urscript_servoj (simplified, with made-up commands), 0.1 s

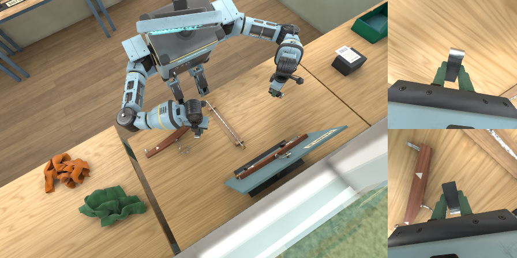R joints 115 35 -76 104 -92 102 107, 499 -147 81, 0 0 -100, 61 79 0, 26. L joints 103 53 -59 105 84 -109 -105, 502 307 84, -1 0 -100, 45 -89 -1, 26. Torso joints 358. Base. Camera 961 -267 1074, -43 9 -90, 44 89 -12
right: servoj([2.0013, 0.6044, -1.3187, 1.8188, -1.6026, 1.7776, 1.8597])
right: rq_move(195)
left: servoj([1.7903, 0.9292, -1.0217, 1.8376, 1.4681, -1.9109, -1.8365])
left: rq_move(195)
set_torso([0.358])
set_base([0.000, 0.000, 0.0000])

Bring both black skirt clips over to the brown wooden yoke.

right: servoj([2.0015, 0.6028, -1.3190, 1.8168, -1.6027, 1.7779, 1.8593])
right: rq_move(253)
left: servoj([1.7900, 0.9295, -1.0217, 1.8360, 1.4677, -1.9103, -1.8384])
left: rq_move(254)
set_base([-0.008, -0.034, 0.0000])
